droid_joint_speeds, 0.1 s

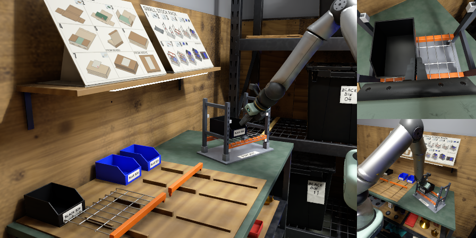R joints 57 34 36 125 35 -23 -47, 546 -250 993, 63 -30 -72, -42 -91 0, 2. Torso joints 594. Base. Camera 176 1080 1319, 45 -86 -22, -89 -46 0

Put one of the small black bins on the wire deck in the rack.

[0.02, 0.07, 0.02, 0.02, -0.07, -0.08, 0.04, 1.00, -0.001, 0.000, 0.000, 0.00]
